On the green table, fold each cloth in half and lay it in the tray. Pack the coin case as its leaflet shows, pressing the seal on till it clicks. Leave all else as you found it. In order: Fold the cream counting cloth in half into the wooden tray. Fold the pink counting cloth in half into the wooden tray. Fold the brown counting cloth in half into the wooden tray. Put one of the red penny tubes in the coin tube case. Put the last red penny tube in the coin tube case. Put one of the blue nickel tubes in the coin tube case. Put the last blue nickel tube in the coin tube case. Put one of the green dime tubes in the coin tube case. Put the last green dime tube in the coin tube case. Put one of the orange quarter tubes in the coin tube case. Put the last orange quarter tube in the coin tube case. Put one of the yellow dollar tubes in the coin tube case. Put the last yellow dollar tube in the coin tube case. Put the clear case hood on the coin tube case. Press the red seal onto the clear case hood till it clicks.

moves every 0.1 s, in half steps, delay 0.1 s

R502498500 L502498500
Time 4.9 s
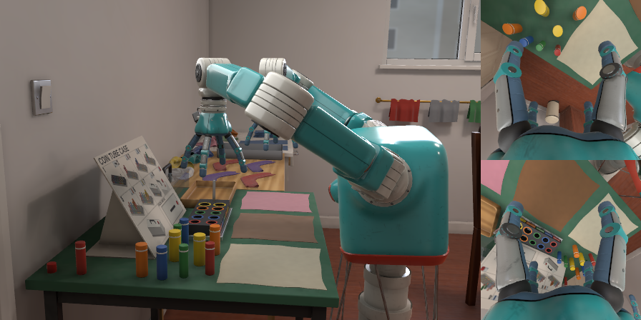C511 R525550588501600501474501403126t500427623i572500623m500572623r428500623e549510654 L485553512500600499526501596126t500573623i573500623m500427623r427500623e518512450

B496500504
B485500515
L506494498 B472499530
R510492494 L510492494 B459499542
B449500552
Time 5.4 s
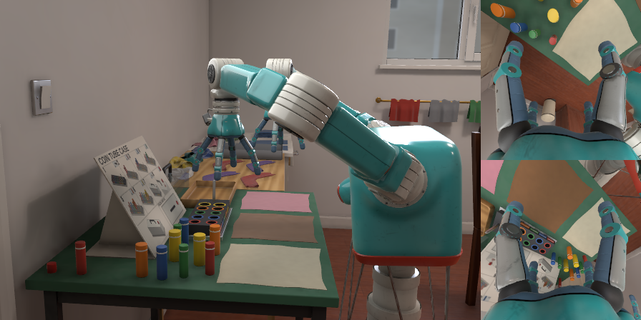C511 R530551584501600501478501402126t500427623i572500623m500572623r428500623e552510651 L493553507500600499522501597126t500573623i573500623m500427623r427500623e529512446

L504498498 B443500562
B441501570
R502498498 B443502573
B448503574
B457503569
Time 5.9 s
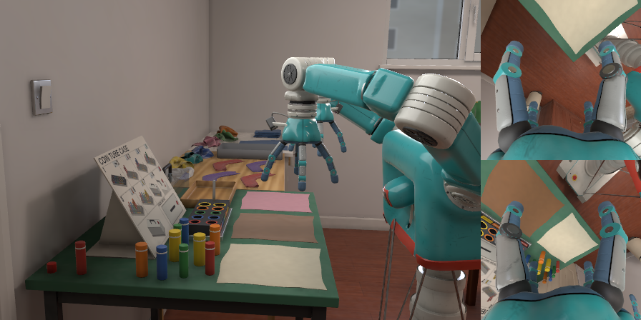C511 R558550566501600501496501400126t500427623i572500623m500572623r428500623e566510637 L536553484500600499505501600126t500573623i573500623m500427623r427500623e577512431

B469504559
R496500502 B483506545
hold
L494500500
R500498504 L498498506
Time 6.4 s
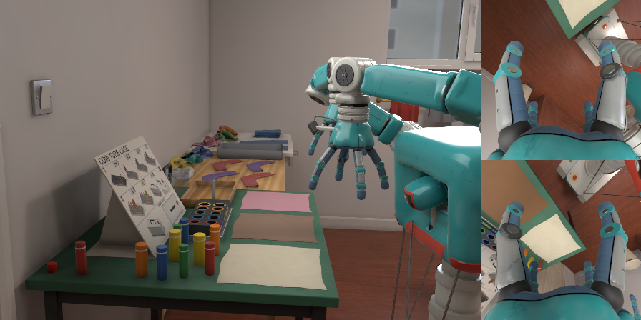C511 R568551556501600501508501400126t500427623i572500623m500572623r428500623e569510627 L555553471500600500493500600126t500573623i573500623m500427623r427500623e607512424

L504494504
hold
L500498500
hold
hold
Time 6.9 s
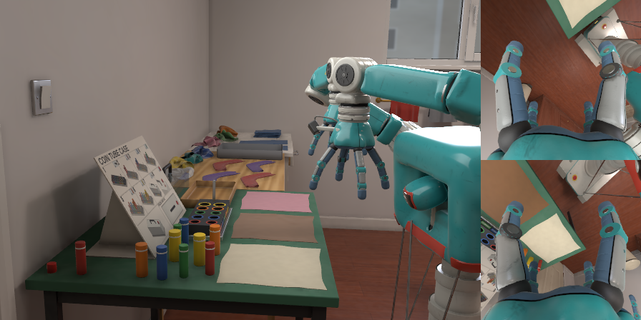C511 R568551556501600501508501400126t500427623i572500623m500572623r428500623e568510627 L556553472500600499492501600126t500573623i573500623m500427623r427500623e607512424

hold
B500500500
Li502500499r498500499
Li508500496r492500496
Li514500492r486500492
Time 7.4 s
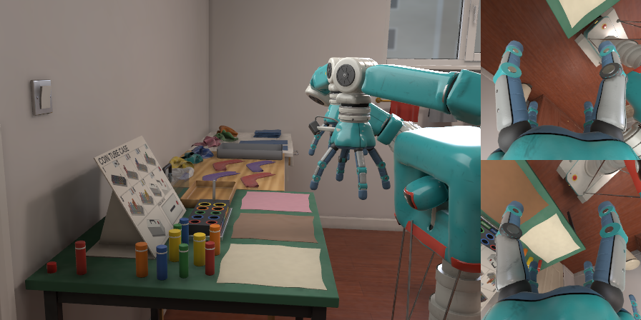C511 R568550556501600501508501400126t500427623i572500623m500572623r428500623e568510627 L556553472500600499492501600126t500573623i573500623m500427623r427500623e608512424

Li519500488r481500488
Li515500491r485500491
Li511500492r489500492
hold
Li503500497r497500497
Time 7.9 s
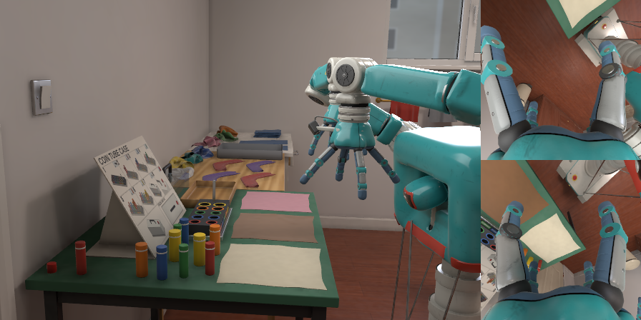C511 R568550556501600501508501400126t500427623i572500623m500572623r428500623e568510627 L556553472500600499492501600126t500573623i594500610m500427623r406500610e608512424

hold
Ri502500499r498500499
Ri509500496r491500496
Ri512500494r488500494
Ri519500488r481500488
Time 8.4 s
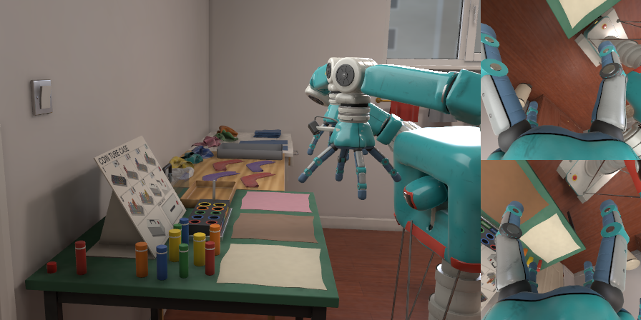C511 R568550556501600501508501400126t500427623i577500621m500572623r423500621e568510627 L556553472500600499492501600126t500573623i596500608m500427623r404500608e607512424

Ri515500490r485500490
Ri511500492r489500492
Ri507500495r493500495
hold
Rt500501500m500499500 Lt500499500m500501500
R496504500500496500500t500509500m500491500 L496504504500496500500t500491500m500509500
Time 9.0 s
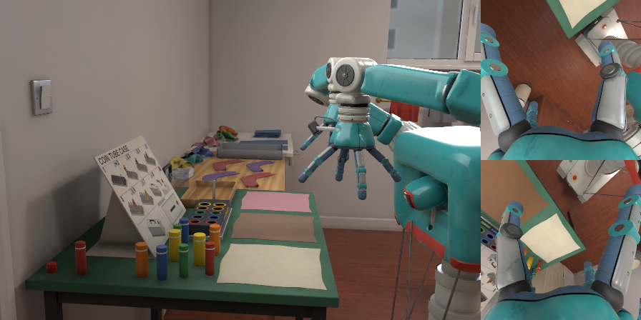C511 R568550556501600501508501400126t500427623i596500609m500572623r404500609e568510627 L556553472500600499492501600126t500573623i596500608m500427623r404500608e607512424

R486516498500488500500t500512500m500488500 L488514510500488500500t500488500m500512500
R474530496500478500500t500511500m500489500 L478528518500478500500t500489500m500511500
R464540494500472500500t500508499m500490499 L470538524500470500500t500492500m500511500
R460546494500468502500t500506500m500489500 L466544526500468500500t500494500m500511500
R458548494500466502500t500505500m500489500 L466544528500468500500t500495500m500511500
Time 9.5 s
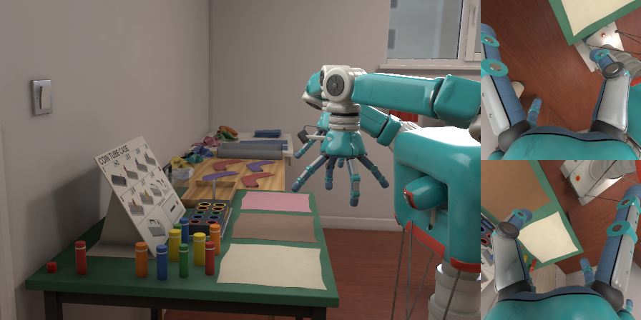C511 R563557555501600501522501403104t500441623i595500610m500559624r405500610e565515626 L551559475500600499477501597105t500559624i596500608m500441623r404500608e603514426

R458546492500466500500t500506500m500488500 L466544528500466500500t500495500m500511500
R460546492500466500500t500507500m500490500 L466544528500466500500t500494500m500510500
R460546494500466502500t500508500m500496500 L466544528500466502500t500493500m500504500
R458546494500468502500t500508500m500496500 L466544528500466502500t500492500m500505500
R460546494500468502500t500508500e490530490 L466542528500468500500t500492500
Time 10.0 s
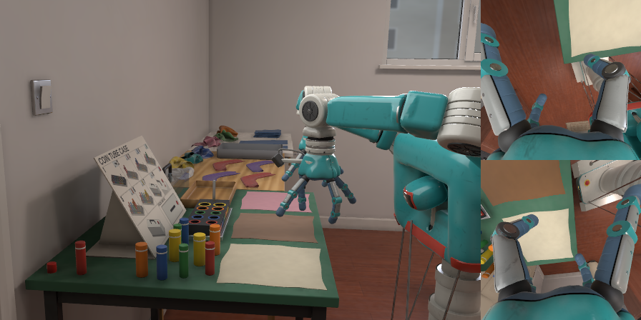C511 R551570553501600501552500415080t500451623i595500610m500544623r405500610e561526624 L541571483501600499448501586081t500550624i596500608m500456624r404500608e593517433

R460546494500466500500t500501500i501500499m500490499r499500499e492528492 L466544526500468500500t500498500i500500501m500510499r500500501
R458546494500466500500t500517497i499500501m500470492r501500501 L466544528500466502500t500482496i498500502m500530491r502500502
R460546492500468502500t500506499i501500499m500492499r499500499 L466542528500466502500t500494499i499500501m500508499r501500501e470514534
R460546492500468502500t500499500i502500498m500508501r498500498 L466542528500466500500t500501500i501500500m500492501r499500500e470514538
R460546494500466500500t500493501 L466542528500468500500t500507501i501500499r499500499
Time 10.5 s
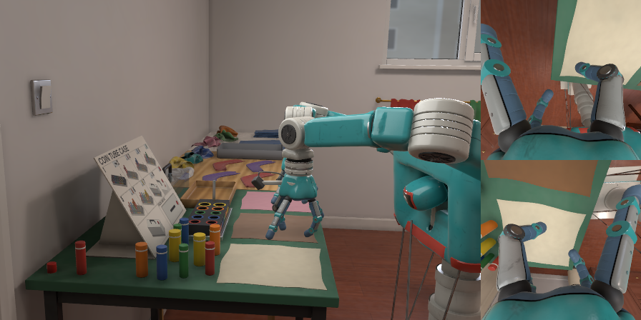C511 R539583551500600501576500435046t500465622i594500610m500525620r406500610e558534621 L531584490500600499424501565046t500534622i595500609m500475620r405500609e584522442

R460546494498466500500 L466544528500468500500
R460546494498466502500 L464544526500466502500
R464540496500470502500 L470538524502470502500
R472530496500476500500 L478530520500478500500i502500498r498500498
R484516496500486502500 L486518512500486500500i502500498r498500498
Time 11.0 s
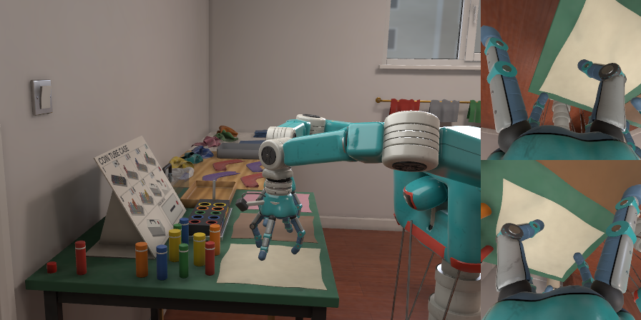C511 R528596549501600500592499461069t500459623i594500610m500541623r406500610e557543616 L522596498500600500408500539069t500541623i593500611m500459623r407500611e576528452

R496506498
Li502500498r498500498
R502496500500500500500 Li502500498r498500498
Li502500498r498500498
Li504500496r496500496
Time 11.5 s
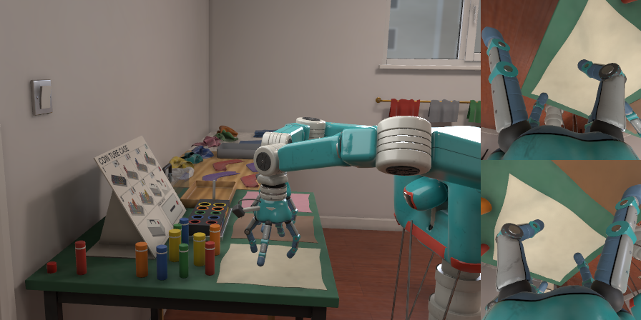C511 R526599549500600500594500467069t500459623i594500610m500541623r406500610e556545615 L520599499500600500406500533069t500541623i592500612m500459623r408500612e575530455

hold
hold
R504494500 L502494500i505500496r495500496
L504494500
L504494502i502500498r498500498
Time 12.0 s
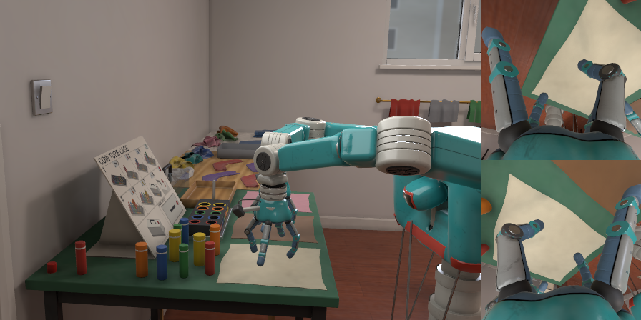C511 R526599549500600500594500467069t500459623i594500610m500541623r406500610e556545615 L520599499500600500406500534069t500541623i592500612m500459623r408500612e575530455

R502496502 Li502500498r498500498
Li502500498r498500498
R502498500 L502498500
R502508500 L502508500
R504520502 L504520502i503500497r497500497
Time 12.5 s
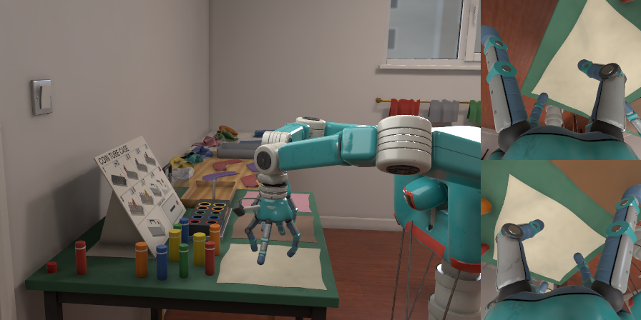C511 R526598549500600500594500466069t500459623i594500610m500541623r406500610e556545615 L520598499500600500406500534069t500541623i594500611m500459623r406500611e575530455

R504534504 L504534502i503500497r497500497
R504542504 L504542504
R504546504 L506546504
R504544504e500518504 L506544504
R506536504 L504536504500500502500
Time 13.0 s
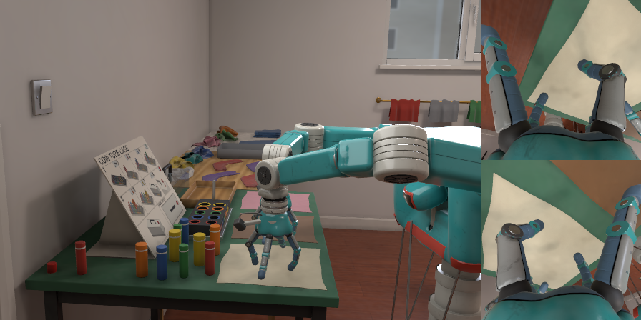C511 R527608550500600500594500466069t500459623i594500610m500541623r406500610e556550616 L521608500501600500406501534069t500541623i594500610m500459623r406500610e574535455

R506524502 L504526502
R502512502 L504512500
L502502500
hold
hold
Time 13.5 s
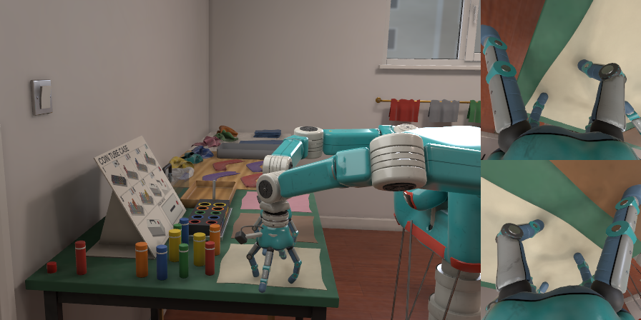C511 R527615550500600500594500466069t500459623i594500610m500541623r406500610e556553617 L521615500500600500406500534069t500541623i594500610m500459623r406500610e573538455

R502498500
R502500500 L502500500
R502502500 L502502500
R502504500 L502504500
R502504500 L502504500
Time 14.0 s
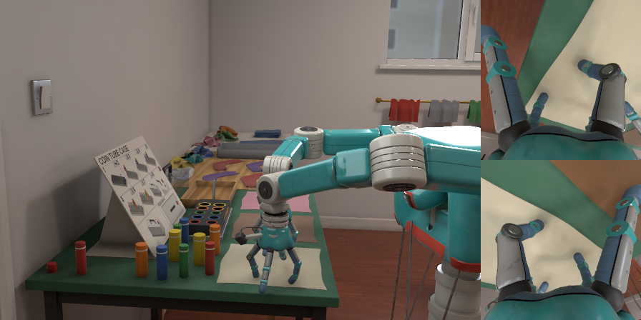C511 R527615550500600500594500466069t500459623i594500610m500541623r406500610e556553617 L521615500500600500406500534069t500541623i594500610m500459623r406500610e573538455

R502504500 L502506500
R500506500
Lm500499501
Rm500501501
Lm500498501
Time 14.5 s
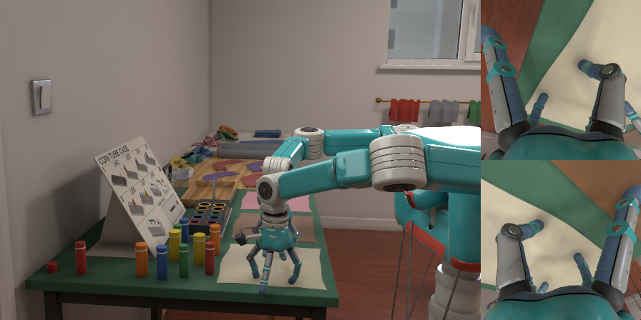C511 R527616550500600499594499466069t500459623i594500610m500541622r406500610e556554617 L522616500500600500406500534069t500541623i594500610m500459622r406500610e573538456

Rm500502501
R502504500
L500504500500498500500
Rt500499501 L500504500500498498500m500498502
Rm500502502 Lt500501501m500498502
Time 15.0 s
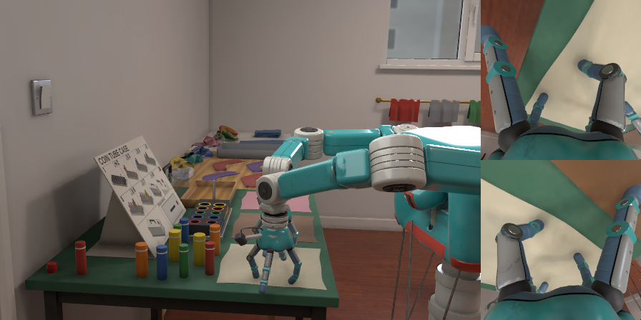C511 R527616550500600499594499466069t500459623i594500610m500541622r406500610e556554617 L521616500500600499406501533069t500541623i594500610m500459623r406500610e573538456

Rm500503502
Lm500498501
R500504500t500499500
hold
Rm500504501
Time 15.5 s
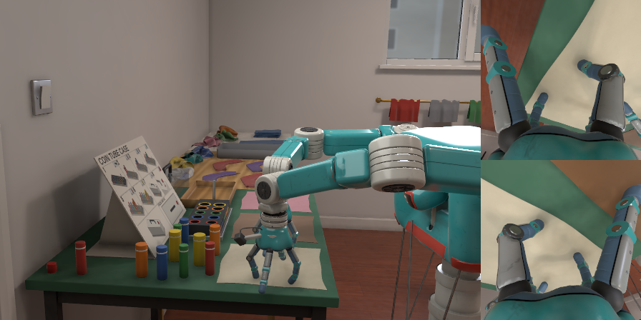C511 R527616550500600499594499466069t500458624i594500610m500541623r406500610e556554617 L521615500501600499406501533069t500541623i594500610m500459624r406500610e572539456

Lt500502500
Lm500497500
R502504500502500500500
R502504500500500498500t500500499
R502504500500500498500
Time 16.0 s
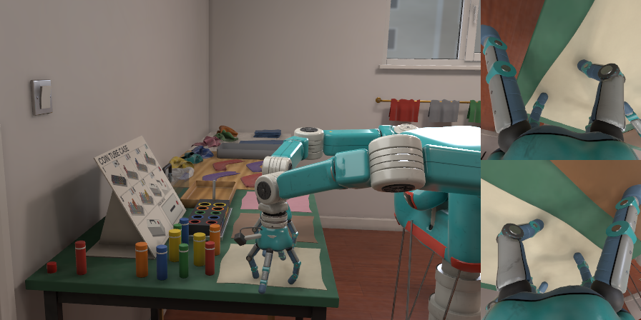C511 R527616550501600500594499466069t500458624i594500610m500541623r406500610e556554616 L521616500501600499406501533069t500541623i594500610m500458623r406500610e572539456

Rm500505500 Lt500503500
hold
hold
Rt500503500m500498500 Lt500497500i502500498m500503500r498500498
Rt500504501m500496500 Lt500496500m500505500
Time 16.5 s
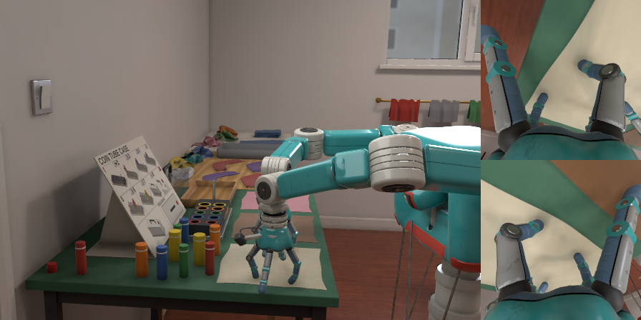C511 R527616550502600499594498466069t500458622i595500610m500541623r405500610e556554616 L521616500501600500406501533069t500541623i594500610m500458623r406500610e572539456

Rm500495500 Lt500495500
R502504500t500505500
Rt500505500m500495500 Lt500495500
Rt500505500m500495500 Lt500495500
Rt500501500 L502506500500500498500t500492498i502500498m500512498r498500498
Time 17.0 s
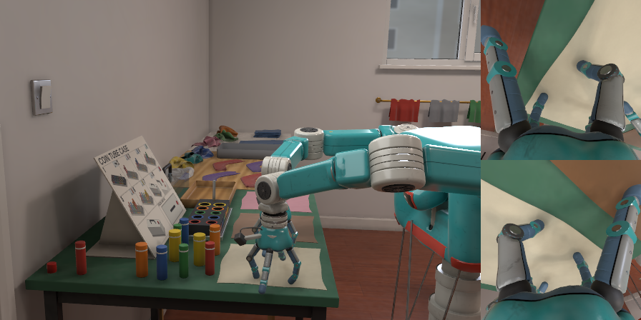C511 R527616550501600500594499466067t500459623i595500610m500539623r405500610e556554616 L521616500501600500406501533068t500540623i594500611m500459623r406500611e572539456

Lt500475491i500500499m500535487r500500499
Rm500495500 L504504500t500461481i498500502m500550470r502500502
R502504500t500501500 Lt500461477i496500503m500546465r504500503
Rm500495500 L502498500t500475485i495500503m500529479r505500503
R500498500500500500500t500501500m500494500 Lt500516513i506500495m500480518r494500495
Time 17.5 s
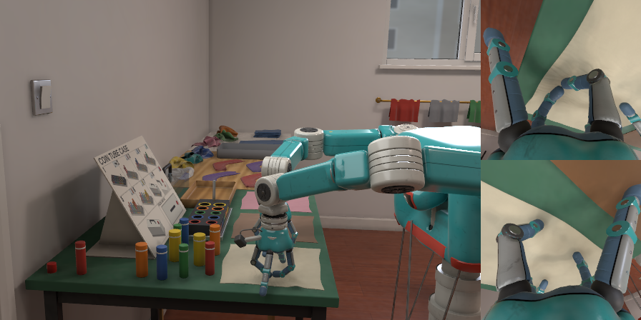C511 R527616550502600500594498466067t500458623i595500610m500539623r405500610e556554616 L522617500502600500406502533000t500508611i591500613m500499605r409500613e572539456

Lt500512511m500482517
Rm500494500 Lt500504508m500485514
R502498500m500494500 Lt500495504m500496505
Rm500494500 Lt500516506
Rm500496500 Lt500541501m500503501
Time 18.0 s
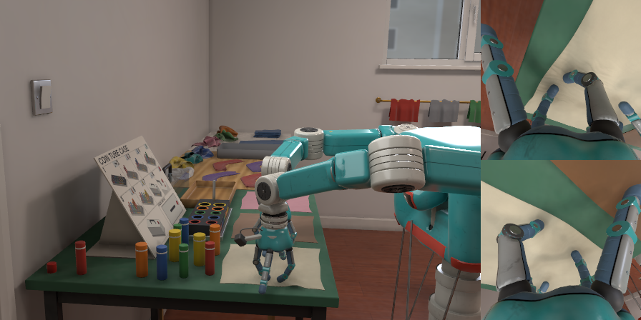C511 R527615550502600499594498466062t500459623i595500610m500534624r405500610e556554616 L521616500501600500406501533014t500512622i596500609m500485622r404500609e572539456

R500500500t500519495i499500500m500474489r501500500 Lm500504500
R500502500t500535486i497500502m500458473r503500502 Lm500504500
R500504500t500539480i495500504m500455464r505500504 Lm500505500
R500502500t500492504i503500497m500520508r497500497
R500504500i504500496m500532517r496500496 Lm500504501
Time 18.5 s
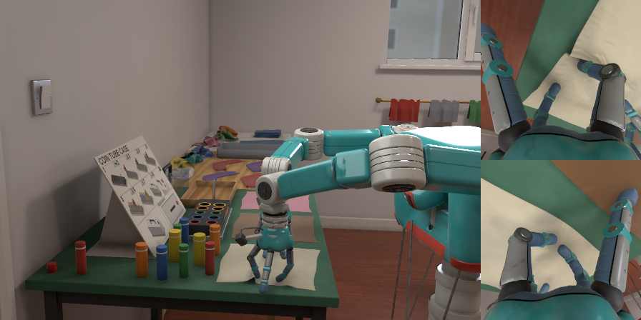C511 R527616550502600500594498466000t500489613i590500614m500497605r410500614e556554616 L522616500501600500406501533037t500542623i596500609m500491623r404500609e573538456

R500504500 Lm500504500
R500506500t500488504m500520506 Lm500505500
Rt500489504m500511503 Lt500494500m500509495
Rt500488503m500511503 Lt500475495i498500502m500528476r502500502
R498506502t500486503m500513504 Lt500459486i495500504m500538454r505500504
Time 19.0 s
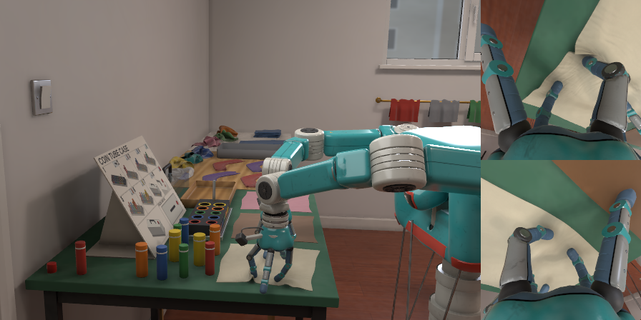C511 R528616550501600499594499466033t500477620i590500614m500523620r410500614e556554616 L522616500501600500406501533038t500548623i596500609m500496623r404500609e572539456

R500504502m500514504 Lt500458480i493500505m500534454r507500505
Rt500487502m500515504 Lt500473485i494500505m500524483r506500505
Rt500489502m500516504 Lt500506506i505500496m500477527r495500496
R502504500t500491502m500517504 Lt500505506i506500495m500476526r494500495
Rm500518504 Lt500517505
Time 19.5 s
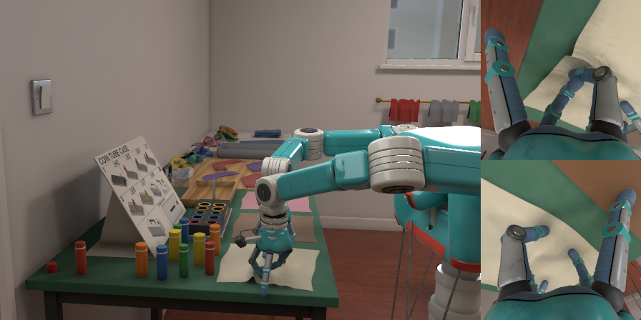C511 R527616550501600499594499466044t500468621i590500614m500526621r410500614e556554616 L522616500502600500406502533000t500525619i591500613m500530601r409500613e572539456

Rt500496502m500518503 Lt500534502
Rm500519503 Lt500534501
Rt500498502m500518503
Rt500499501 Lt500521500
Rt500500501m500517502 Lt500514500m500498501
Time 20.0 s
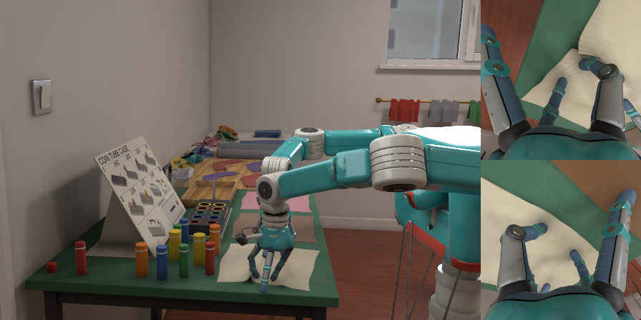C511 R527616550501600499594499466052t500465623i590500614m500531623r410500614e556554616 L522615500501600500406501533027t500545623i596500609m500504624r404500609e573538456

R504506500 Lt500509500m500496502
Rt500500501 Lt500501500
Rt500500501 Lt500494499
Lt500492499
R504504500m500511502 Lt500494499
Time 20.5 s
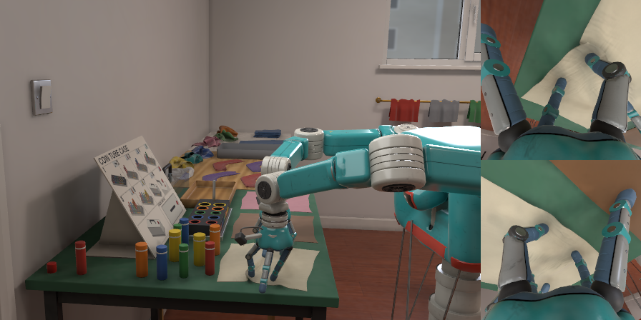C511 R527616550501600499594499466055t500467624i590500614m500536624r410500614e556554616 L522615501501600500406501533036t500552624i596500609m500503624r404500609e572538456

Rt500501500 Lt500494500
Rm500507502 Lt500494500
Rm500506501
Rt500501499m500505501 Lt500495500
Rm500504501 Lt500495500
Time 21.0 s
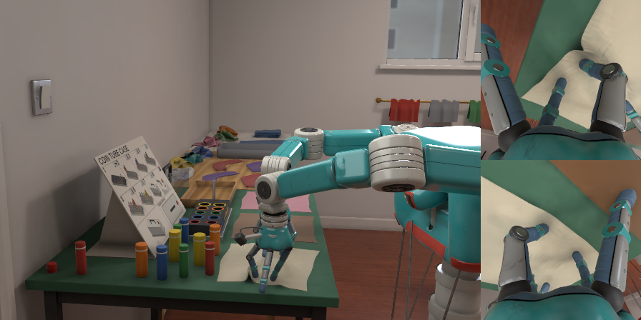C511 R527615550501600499594498466057t500467624i590500614m500537624r410500614e556554616 L522615501502600500406502533026t500543623i596500609m500503624r404500609e572538456

Rt500502499m500503501
Rt500501500m500502501 Lt500496500
Rm500501500 Lt500496500
R502504500m500501500 Lt500496500
Rm500499500 Lt500496500
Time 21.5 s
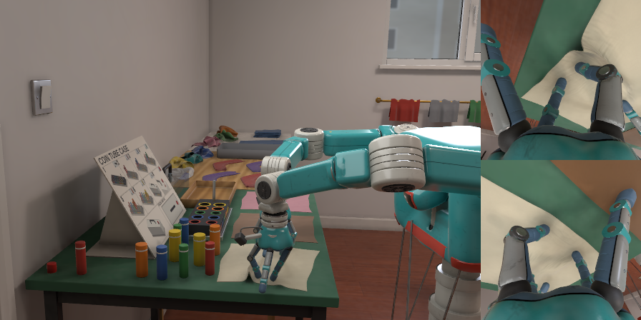C511 R527615550502600499594498466054t500469623i590500614m500536624r410500614e556554616 L522615501502600500406502533019t500536623i596500609m500503624r404500609e572539456

R502504500 Lt500496500
Rm500498500 Lt500496500
Rm500497500 Lt500496500
Lt500496500
Rm500496500 Lt500496500
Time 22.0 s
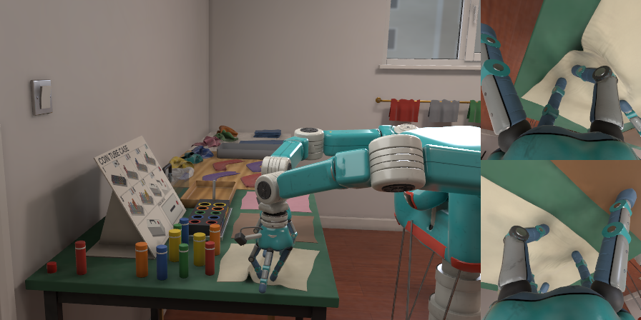C511 R527616550502600499594498466054t500468623i590500614m500536624r410500614e556554616 L522615501501600500406501533013t500530623i596500609m500503624r404500609e572539456

Rm500495500 Lt500495500
R500506500 Lt500495500
Rm500494500 Lt500495500
R500504500m500493499 Lt500495500
Lt500495500
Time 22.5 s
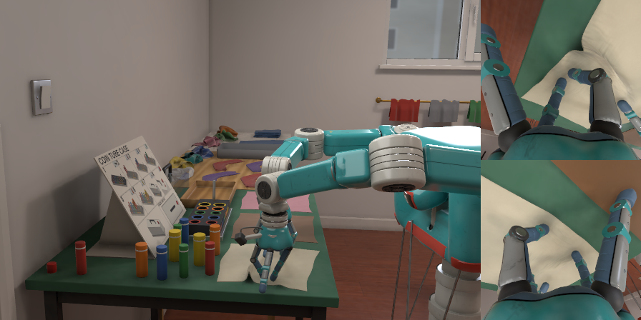C511 R527615550502600499594498466054t500468623i590500614m500535624r410500614e556554616 L522615501501600500406501533006t500523623i596500609m500503624r404500609e572539456

Rm500493499 Lt500495500
Rt500501499m500493499 Lt500495500
Lt500495500
Lt500495500
R498504502 Lt500495500
